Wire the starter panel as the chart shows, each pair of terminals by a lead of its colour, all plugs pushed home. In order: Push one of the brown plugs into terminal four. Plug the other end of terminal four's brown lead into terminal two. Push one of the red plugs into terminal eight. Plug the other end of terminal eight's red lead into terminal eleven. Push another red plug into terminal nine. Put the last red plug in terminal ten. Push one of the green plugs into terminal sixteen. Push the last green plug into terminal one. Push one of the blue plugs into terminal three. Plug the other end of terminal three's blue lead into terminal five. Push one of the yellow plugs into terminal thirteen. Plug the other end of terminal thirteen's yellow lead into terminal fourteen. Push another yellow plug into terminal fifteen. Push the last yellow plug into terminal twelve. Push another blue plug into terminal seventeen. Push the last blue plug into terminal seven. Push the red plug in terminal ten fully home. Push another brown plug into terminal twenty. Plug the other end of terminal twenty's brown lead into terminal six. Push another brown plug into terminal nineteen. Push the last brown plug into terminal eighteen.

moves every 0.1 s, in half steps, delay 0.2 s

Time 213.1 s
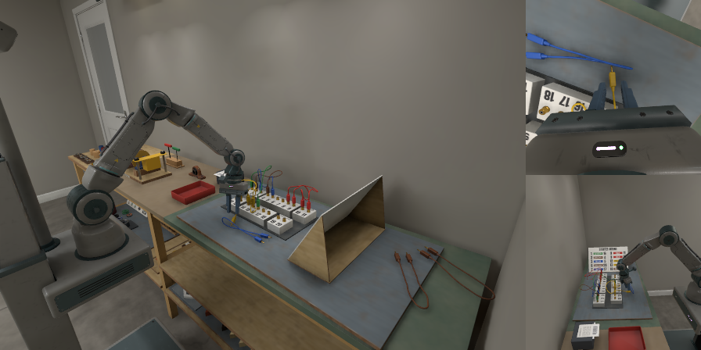C521 R467645506493598479405500533027e410530492

hold
hold
R500504500491500504500
R500510500480502507500
R502516500471504509500
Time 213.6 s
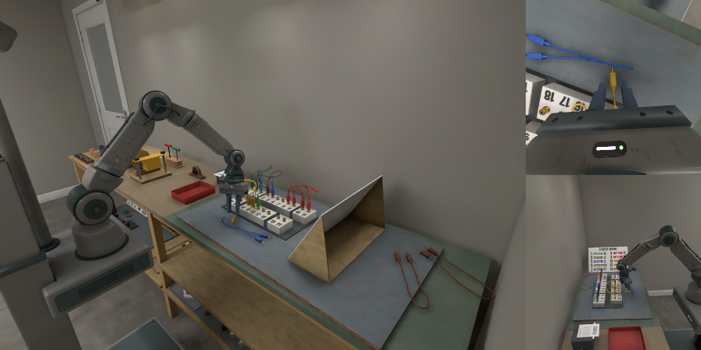C521 R467645506492597478405500533027e410531493

R502516499469504511500
R500514498469502511500
R500514498469502511500
R500516498471504511500
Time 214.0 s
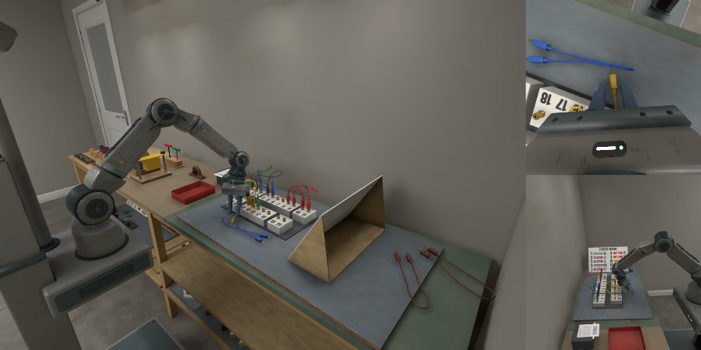C521 R468648506485590459406500535027e414542502

R499518496473504510500
R496520489482502508500
R494522484488500505500
R495526488
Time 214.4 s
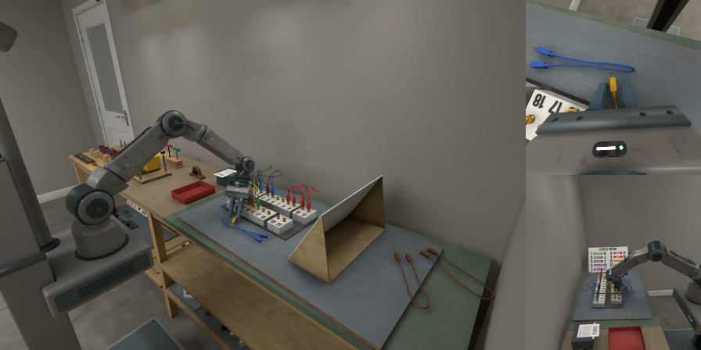C521 R467651506478579442407501537027e417552509

R497522495
hold
R498512500
hold
